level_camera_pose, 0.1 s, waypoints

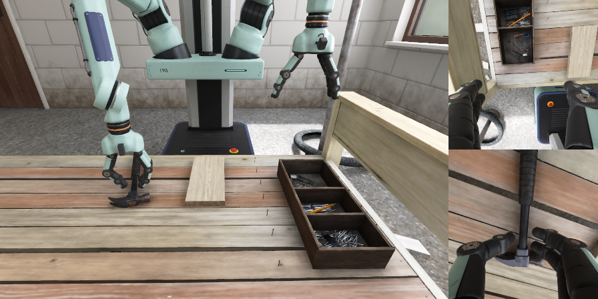R -295 431 579, 0 100 0, 96 0 28, 31, tips 0 -27 176, 15 26 177, -15 26 177. L 254 172 698, 0 100 0, -100 0 -1, 152, tips 0 92 177, 15 -91 178, -15 -91 178. Camera 823, 0 48 88, 100 0 0
R426608395500600500596500528031t500500500i500500500m500500500 L563543424500600500400500499152t500500500i500500500m500500500

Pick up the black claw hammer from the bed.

R426608395500600500596500528034t500498501i500501500m500501500
